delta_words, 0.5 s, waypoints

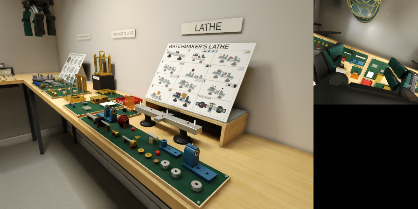R -380 -35 618, 0 100 0, -74 0 67, 112. Base. Camera 305, 1 29 96, 100 -3 0

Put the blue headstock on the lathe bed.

R right 110 down 118 away 78 cw 3 close 26 B500500500
